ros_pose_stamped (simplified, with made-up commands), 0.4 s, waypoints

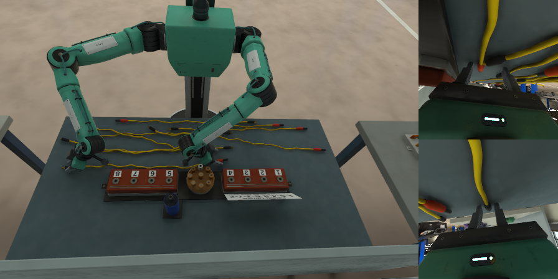R 634 -580 18, 8 -70 -71, 100 10 1, 28. L 583 88 16, -16 68 -72, -97 -24 0, 67. Base. Camera 1135 -39 945, -58 8 -81, 4 100 7
right_pose: {position: {x: 0.6337, y: -0.5804, z: 0.0180}, orientation: {x: 0.622, y: 0.684, z: -0.253, w: 0.286}}
right_gripper: {position: 0.0280}
left_pose: {position: {x: 0.5828, y: 0.0879, z: 0.0156}, orientation: {x: -0.728, y: 0.573, z: 0.297, w: 0.233}}
left_gripper: {position: 0.0674}
base: {forward: 0.0000, left: 0.0000, turn_left: 0.000}

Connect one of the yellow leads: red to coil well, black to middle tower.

right_pose: {position: {x: 0.6337, y: -0.5804, z: 0.0180}, orientation: {x: 0.625, y: 0.681, z: -0.255, w: 0.285}}
right_gripper: {position: 0.0000}
left_pose: {position: {x: 0.5832, y: 0.0872, z: 0.0133}, orientation: {x: -0.729, y: 0.571, z: 0.299, w: 0.229}}
left_gripper: {position: 0.0213}
base: {forward: 0.0000, left: 0.0002, turn_left: 0.000}
